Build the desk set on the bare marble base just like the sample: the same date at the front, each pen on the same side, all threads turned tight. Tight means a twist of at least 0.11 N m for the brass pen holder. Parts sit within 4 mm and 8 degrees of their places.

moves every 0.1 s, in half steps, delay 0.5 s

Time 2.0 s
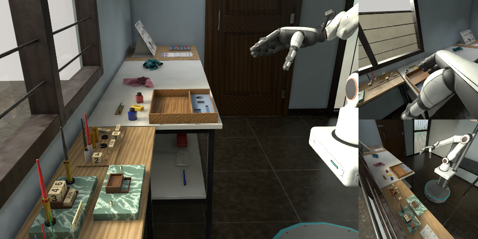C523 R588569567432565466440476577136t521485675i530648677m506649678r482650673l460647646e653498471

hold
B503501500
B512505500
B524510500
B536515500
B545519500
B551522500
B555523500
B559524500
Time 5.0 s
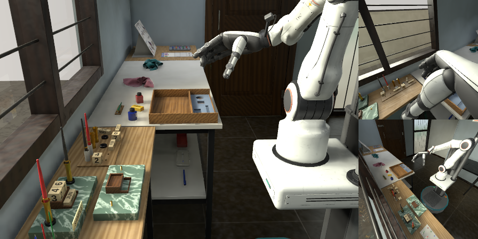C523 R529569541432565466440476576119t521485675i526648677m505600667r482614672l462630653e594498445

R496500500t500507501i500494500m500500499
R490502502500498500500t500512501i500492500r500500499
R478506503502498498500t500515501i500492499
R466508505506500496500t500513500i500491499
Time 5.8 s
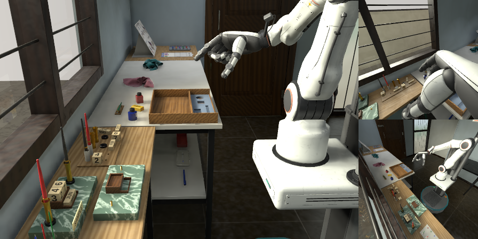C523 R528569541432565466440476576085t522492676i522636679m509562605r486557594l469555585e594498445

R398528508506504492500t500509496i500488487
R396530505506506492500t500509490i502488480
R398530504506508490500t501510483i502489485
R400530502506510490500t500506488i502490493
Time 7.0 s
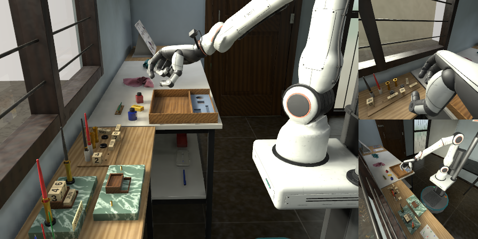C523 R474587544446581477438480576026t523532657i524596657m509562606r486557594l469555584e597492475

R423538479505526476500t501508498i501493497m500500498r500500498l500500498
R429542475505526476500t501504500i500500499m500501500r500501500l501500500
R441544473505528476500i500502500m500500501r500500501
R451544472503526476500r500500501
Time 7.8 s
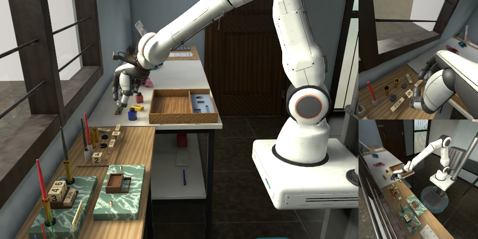C523 R439606539470595497462491592013t524542654i525590655m509562604r486557593l470555583e562498487

R494526490499512486500
R500516496
R502506500500500498500
hold
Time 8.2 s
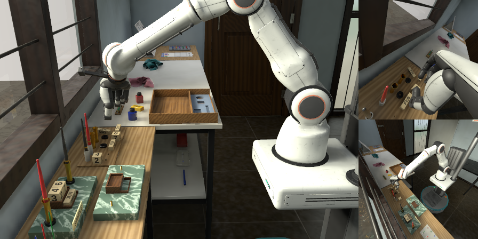C523 R431617533488599502480495598015t524541655i525593656m509562606r486557594l470555584e542509486

hold
hold
hold
hold
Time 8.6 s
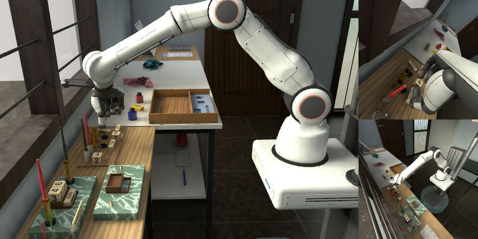C523 R429623531500600503489497599015t524541655i525593656m509562606r486557594l470555584e532517485

R504498500
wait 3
R500500500
R500506500
R498518498
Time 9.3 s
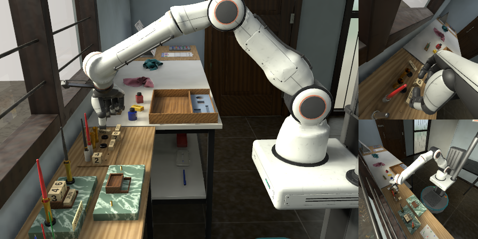C523 R429623531500600503489497599015t524541655i525593656m509562606r486557594l470555584e532518485

R494528498
R490538496
R488544495
R492540496
R496530498502500500500
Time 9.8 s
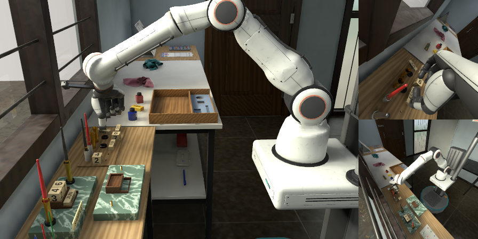C523 R429625531500600503489497599015t524541655i525593656m509562606r486557594l470555584e532518485

R500516500
R502510500
hold
hold
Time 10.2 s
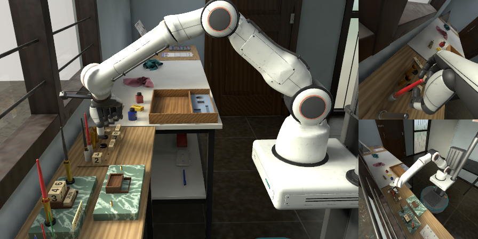C523 R427634530500600503489497599015t524541655i525593656m509562606r486557594l470555584e528522485

hold
R500504500
R500512498498500500500
R502516498
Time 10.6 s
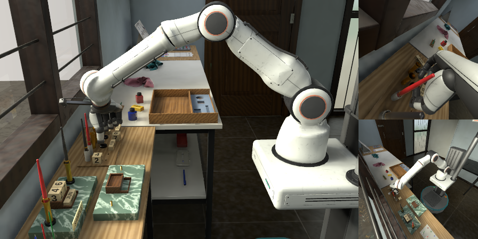C523 R426637530501600503489497599015t524541655i525593656m509562606r486557594l470555584e526525485

R502516498
R502514500
R502512500
R502508500
R502504500
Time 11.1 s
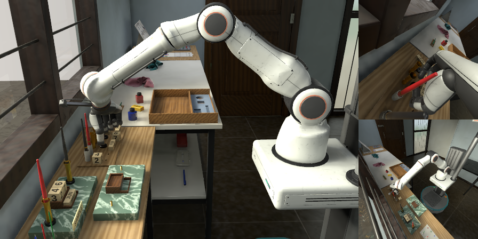C523 R426639530501600503489497599015t524541655i525593656m509562606r486557594l470555584e525526485

hold
hold
Rt500506500i500496500
hold
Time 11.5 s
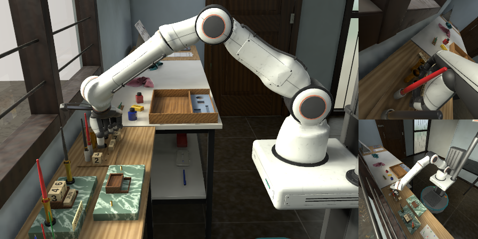C523 R426642529501600503489497599015t524541655i525593656m509562606r486557594l470555584e524527485

Ri500496500
Ri501495500
R502500500t500501500
Rt500501500i501495500
Rt500502500i500495500
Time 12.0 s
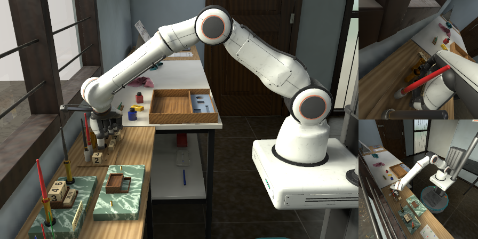C523 R426643529501600503489497599014t524542655i525592656m509562606r486557594l470555584e524527485

Rt500503500i500495500
Rt500504500i500495500
Rt500504500i501495500
Rt500504500i501495500
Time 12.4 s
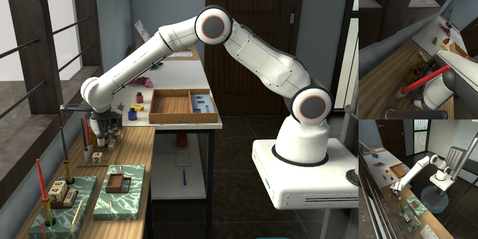C523 R426643530500600503489497599006t525547655i525587656m509561605r486557594l470555584e524527485

Rt500504500i501495500
Rt500504500i500496500
Rt500504500i500497500
Rt500504500
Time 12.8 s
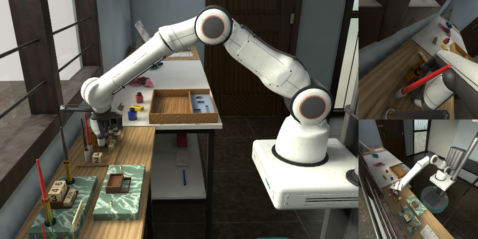C523 R426643530501600503489497599000t525550655i526581657m509561605r486557594l470555584e524527486

Rt500501499i500498499
Rt500502498i500496498m500500497r500500497l500501498
Rm500500496r500500496l500500497
Rm500500495r500500496l500500496
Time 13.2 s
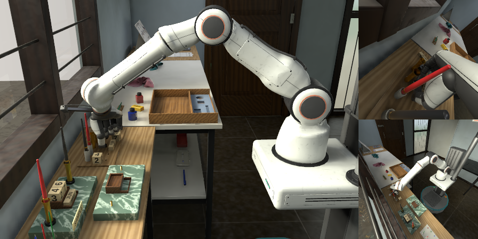C523 R426643530501600503489497599000t525555655i527575657m509561605r486557594l470555584e524527486

Rm500500496r500501496l500501497
Rm500500496l501501497
Rm500501497r500501497l501501498
Rt500502499i500498499
hold
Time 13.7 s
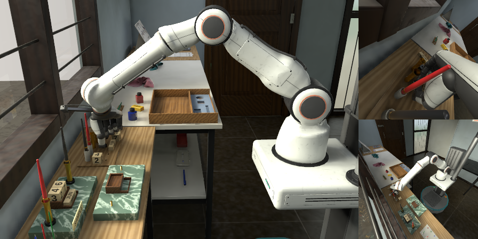C523 R426643530501600503489497599000t524556654i527574657m509561604r486557592l470556583e524527486

hold
Ri500499499
Rt500501499
hold
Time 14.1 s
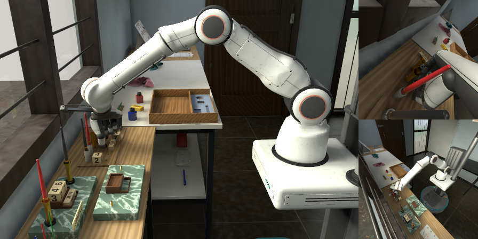C523 R426643530501600503489497599000t524556654i527574657m509562597r486558587l470557578e524527486

hold
Rt500500499i500501500r499500500
R504498504t500493500i499508500m499500503r500500503l500500502
R504498506t500486500i498517500r500501505l500500504
Rt500485501i498518500m500500503r500501505l500500504
Rt500491501m500500503r500500503
R502500500m500500503r500499502l500499502
R502502500m500499505
R502504500i500499500m500500503r500499501
Rm500500502l501499501
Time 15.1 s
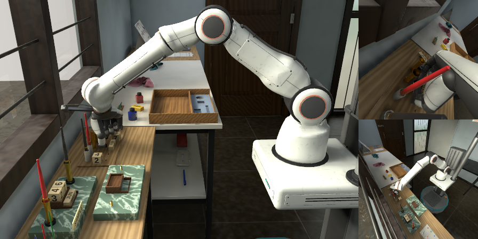C523 R426643530501600503489497599008t524546654i525587656m509563600r486558590l470557581e524527486

R502502500
hold
R502502500
hold
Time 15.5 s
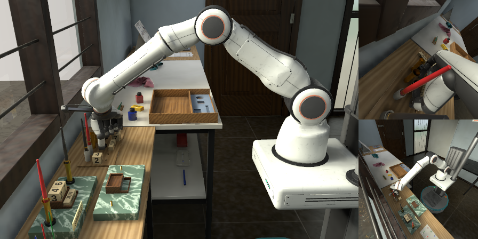C523 R426644530501600503489497599017t524540655i524594656m509562605r486558593l469556584e524527486

R502500500
R502500500
R502502498
hold
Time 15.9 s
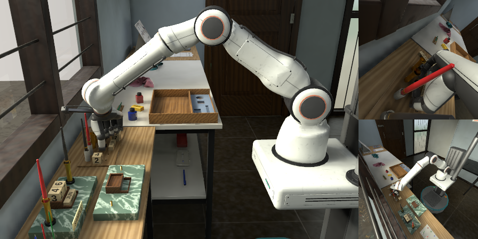C523 R426645530500600503489497599017t524540655i524594657m509562605r486557593l470555585e523528486

R502502500
hold
hold
hold
hold
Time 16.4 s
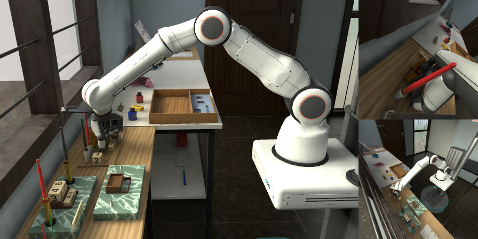C523 R426645530500600503489497599017t524540655i524594657m509562605r486557593l470555585e523528486

R502500502
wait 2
R502500500
R502502500
hold
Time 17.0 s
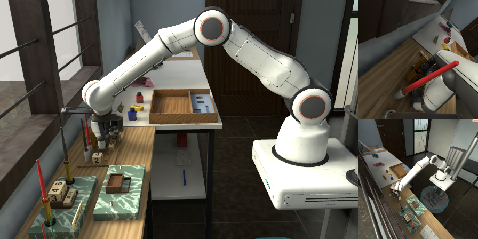C523 R427646530500600503489497599017t524540655i524594657m509562605r486557593l470555585e523528486

R502498500t500501500
hold
hold
hold
hold
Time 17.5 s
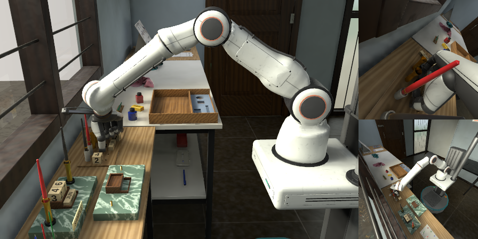C523 R427646531500600503489497599017t524540655i524594656m509562605r486557593l470555585e523528486

hold
R504496500
hold
R504494500
R502494500500502500500
R502494500
R502494500
hold
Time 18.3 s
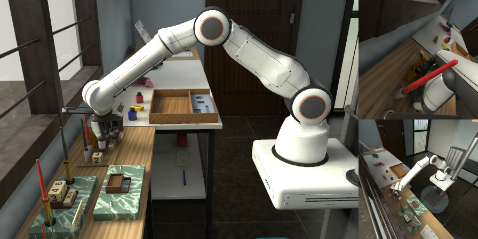C523 R427646531501600503489497599016t524541655i524594656m509562605r486557593l470555585e523528486

hold
hold
Rt500502500i500498500
Rt500504500i500496500
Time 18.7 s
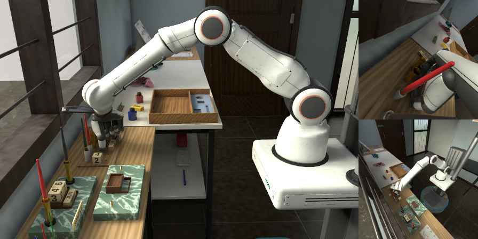C523 R427645531501600503490497599016t524541655i524594656m509562605r486557593l470555585e523528486

Ri500496500
Rt500503500i500495500
Rt500502500i500495500
Rt500502500i501495500
Rt500503500i501495500
Rt500500499i500498499
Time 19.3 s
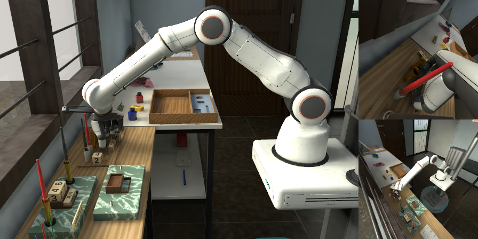C523 R427645531501600503490497599013t524542655i525592657m509562605r486557593l470555585e523528486

Rt500503497i500496497m500500497r500500498l500501498
Rm500499495r500500496l501500496
Rt501506498i501494498r500500496l501501496
Rt501507498m500500495r500500496l501501496
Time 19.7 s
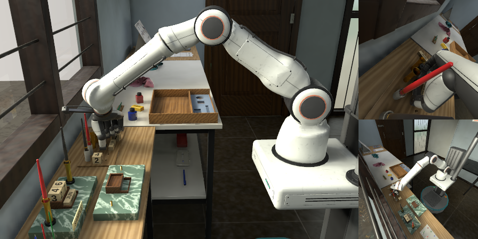C523 R427645531501600503490497599008t524545655i525587657m509562605r486557593l470555585e523528486

Rt501508498i501493498m500500495r500500496l500501496
Rt501508497i501493497m500500496r499500496
Rt501509497i501492497m500500496r499501496l500501497
Rm500500496r500501496l500501497
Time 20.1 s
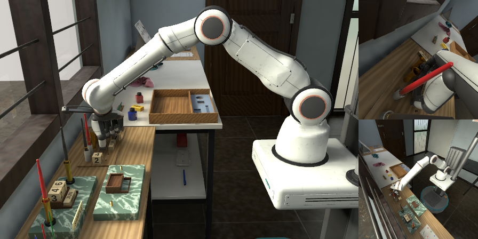C523 R427645531501600503490497599008t524544654i525586656m509562602r486557591l470556582e523528486

hold
R502498500m500501497r500501497l500501497
R502494500
R502488500m500502498r499502498l500501498
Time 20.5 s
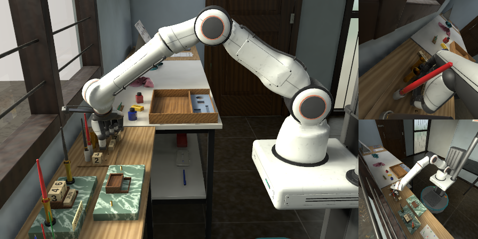C523 R427645531501600503490497599008t524545655i525586657m509561596r486557586l470557577e523528486

R502476500
R504464496500498500500
R515454487500494500500i502492496m500501499r500502499
R527446475500492500500
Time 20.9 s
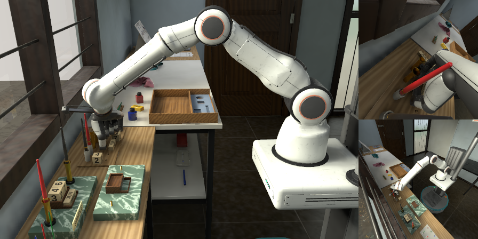C523 R427645531501600503490497599008t524545655i525586657m509562592r486558582l469558574e523528486

R544442458500488500500
R555446442500486500500
R559454433500486498500
R559460425498484498500
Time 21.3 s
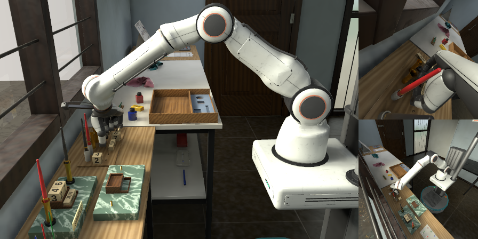C523 R427640530501600503489497599008t524545655i525586658m509564590r486560580l469559572e525525486

R560466419498484498500
R558470416498484498500
R552476410498484498500
R546480410498484498500
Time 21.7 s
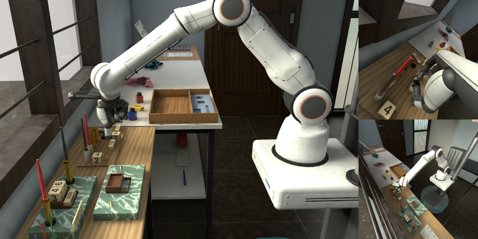C523 R436629522499600503481497598009t524545655i526586658m509564589r486561579l469559572e537513482

R542484404498482496500
R536486401498482496500
R529490397498482498500
R523496397498480498500
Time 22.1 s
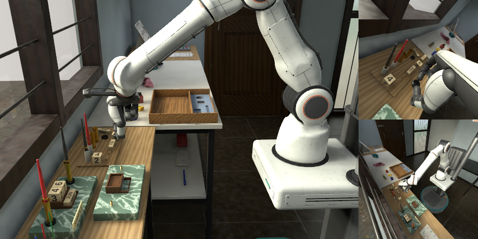C523 R448621504499600503469497595009t524545655i526586658m509564589r486561579l469559572e552503476

R515502397498480498500
R507506394498480498500
R496514398498480498500
R490520399496480500500t502508497
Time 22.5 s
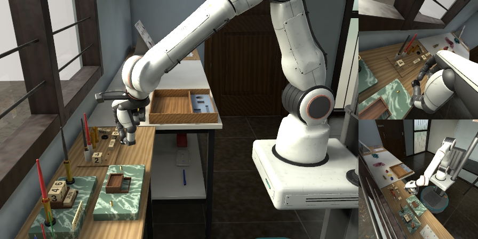C523 R457617484499600503457497590009t524545655i526586658m509564589r486561579l469559572e562498471

R482530409496480500500
R476538417498480500500
R475546437498484500500
R480546455496488502500
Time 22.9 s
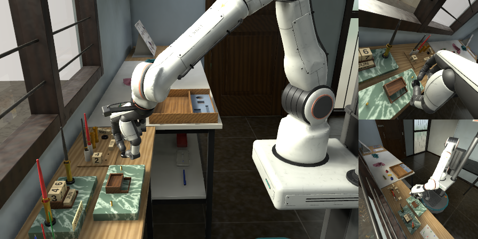C523 R460618461499600504445496583009t524545655i526586658m509564589r486561579l469559572e564498466

R489538477496492502500
R494528490498494502500
R498520498
R500512500
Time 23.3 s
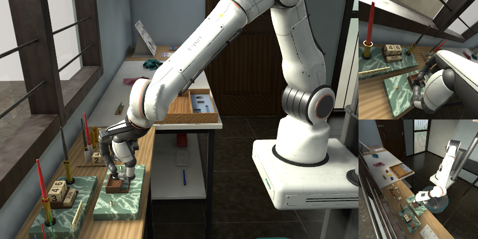C523 R456624441500600504433497574009t525545655i526586657m509564589r486561579l469559572e558502459

hold
hold
R502498502
hold
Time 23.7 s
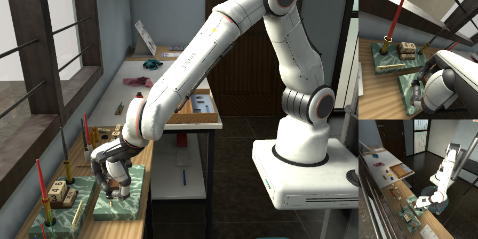C523 R453632435499600503428498569009t525545655i526586657m509564589r486561579l469559572e553506454

hold
R502500506
R500502510
R500506510500500502500
R502508506
R502508504
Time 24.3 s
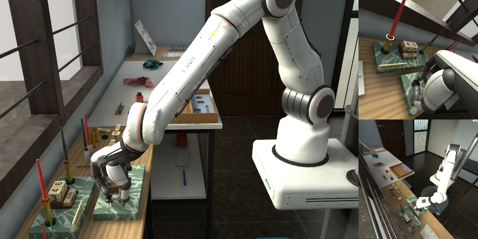C523 R453634434499600502428498569009t525545655i526586657m509564589r486561579l469559572e552506454

R502508502
R502510502
R502510502
R502510502
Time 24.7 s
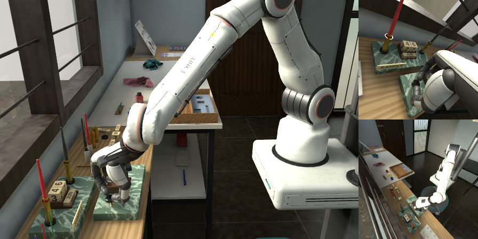C523 R452635435498600502428497569009t525545655i526586657m509564589r486561579l469559572e552507454

R502510502
R502506502
hold
hold
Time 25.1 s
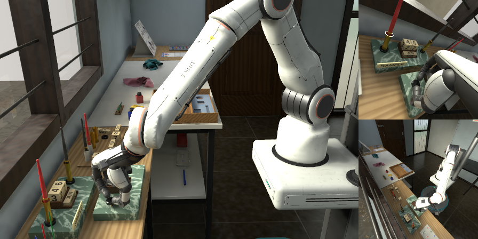C523 R453638436498600502428497569009t525545655i526586657m509564589r486561579l469559572e551507454

Rt502506497i501494497
R502496500t500502499i500498499
Rt500499500i500501500
Rt499498500i500502500
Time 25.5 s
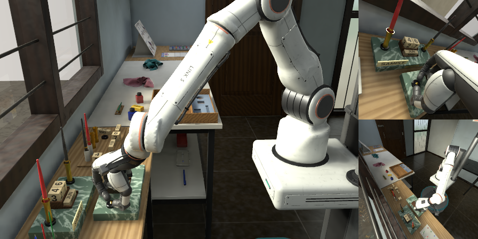C523 R453640436498600502428497569009t525545655i526586657m509564589r486561579l469559572e549508453

Rt500497500i500503500
Rt499495500i499506500m500498505r500499502l500499502
Rt500498500m500499508r500497509l501497507
Ri499503499m500500508r500499507l501498505
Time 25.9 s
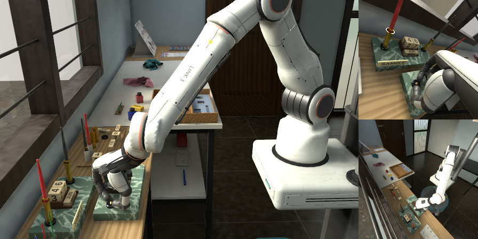C523 R453640436498600502428497569009t525545655i526586657m509564589r486561579l469559572e550508453

R502496502m500500509r500499504l502497505
R502492502m500499507r500500503l501499506
R502484504t500500499m500499506
R500470506i500499500r500500503l500501504
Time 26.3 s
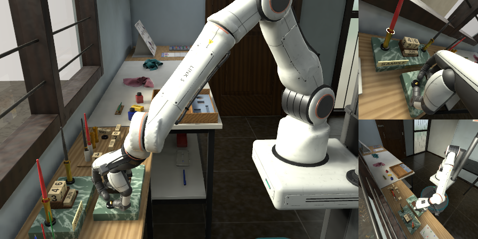C523 R453640436498600502428497569014t525542655i525590657m509564590r486561580l469559572e550508453

R500458510r500500503
R495450520
R493450530r500499502
R493462530
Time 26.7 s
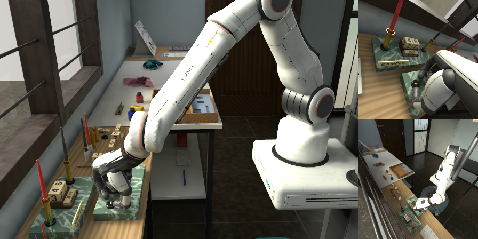C523 R453639436498600502428497569015t525541655i524593656m509562602r486558588l470555580e550508453

R495478524r500499502
R497492514
hold
hold
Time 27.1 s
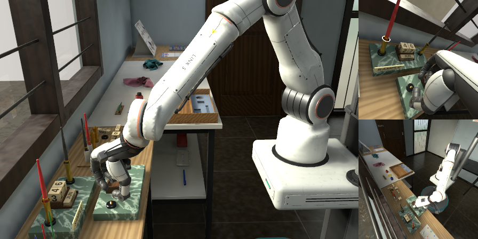C523 R452632438498600502428497569015t525541654i524592656m509562605r486559592l470556584e553505456

hold
hold
Rt500497505i500504506m499500506
Rt500482518i500523520m498502528
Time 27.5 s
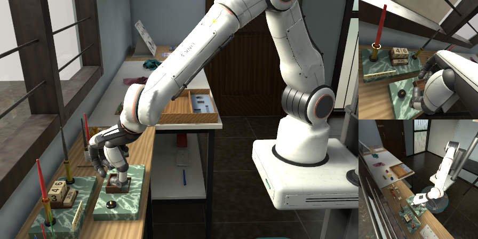C523 R450626442498600502428497569015t525541654i524592656m509562605r486557594l470556584e555503459

Rt498461522i504542521m497531559
Rt500454514i506542511m499576562
Rt498465502i505527500m501572537
Ri506509499m503542509
Rt498493498i504506499m502521500
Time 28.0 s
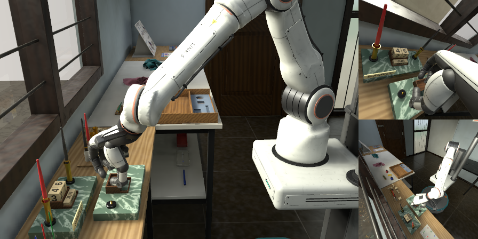C523 R450626442498600502428497569016t524540656i524593659m509562607r486557594l470556584e555503459

hold
hold
hold
Rm500501500
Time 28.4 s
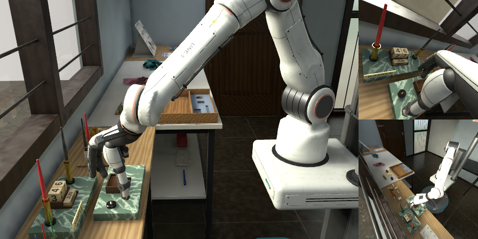C523 R450626442498600502428497569123t524491677i529643678m507628678r486557594l470556584e555503459

R502496504t500511502i500495501m500495500
R502496508t500516502i500489501m500489500
R503496516t500515501i501491500m500488500
R507496526t500511500i501495498m500488500
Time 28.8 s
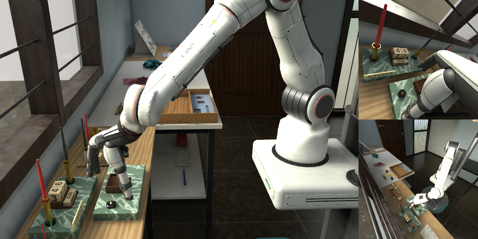C523 R450626442498600502428497569136t521484675i533647678m509649678r486557594l470556584e555503459

R512494541500502500500t500510500i500494499m500488500
R516490555t500512500i500490500m500488500
R517486571500502500500t500511500i500489500m500488500
R514484587500502500500t500509500i500489500m500488500
R510484597498504500500t500509500i500489500m500488500
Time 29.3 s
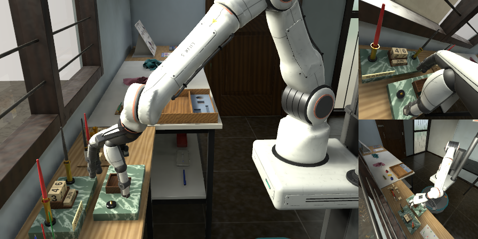C523 R450626444498600502428497569116t522500677i533635679m509638678r486557594l470556584e556503460

R505484604t500509500i500489500m500488500
R498484602t500508500i500488500m500488500
R490484600502502500500t500509500i500488500m500488500
R482486599502504500500t500509500i500487500m500488500
